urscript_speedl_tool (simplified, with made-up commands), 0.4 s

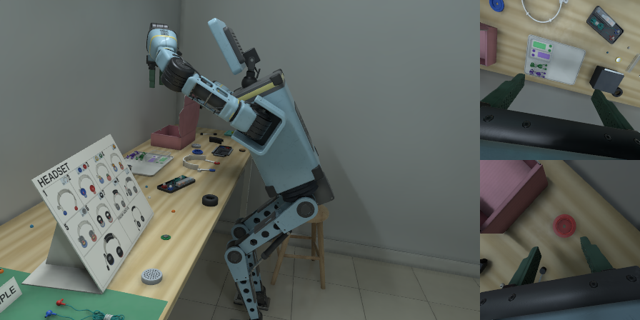R -268 479 2297, -29 93 -22, -70 -5 71, 66. L -334 207 1618, 0 100 0, -12 0 -99, 110. Base. Camera 586, 3 30 95, 99 -10 0

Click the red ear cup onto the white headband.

right: speedl(in_tool([0.011, 0.029, 0.020, 0.00, 0.04, 0.24]), a=5)
right: rq_move(103)
left: speedl(in_tool([0.000, 0.000, 0.000, 0.00, 0.00, 0.00]), a=5)
left: rq_move(0)
set_base([0.000, 0.000, 0.000])
